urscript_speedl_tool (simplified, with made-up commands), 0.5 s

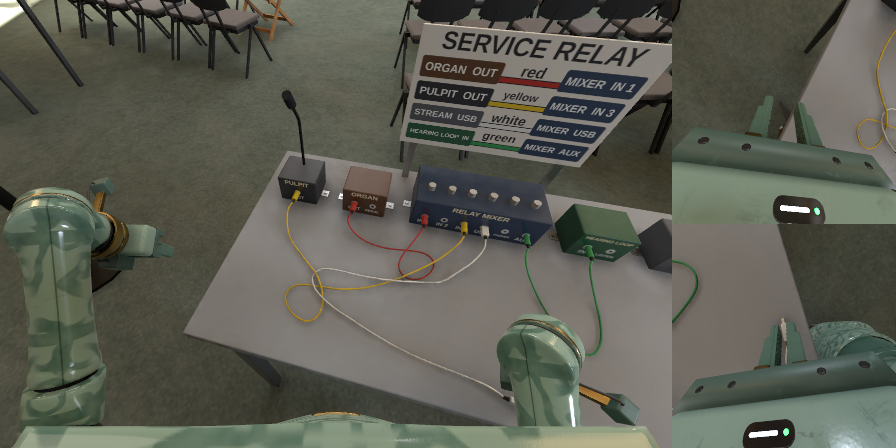R 333 558 57, 40 90 -15, -35 0 -94, 9. L -352 473 300, 1 92 39, 100 -1 -1, 31. Base. Head 0 52. Camera 618, 0 79 61, 100 0 0

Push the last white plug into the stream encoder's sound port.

right: speedl(in_tool([-0.013, 0.001, 0.026, 0.00, 0.00, 0.01]), a=5)
right: rq_move(233)
left: speedl(in_tool([0.000, 0.000, 0.000, 0.00, 0.00, 0.00]), a=5)
left: rq_move(184)
set_base([0.000, 0.000, 0.000])
set_head([0.00, 0.00])
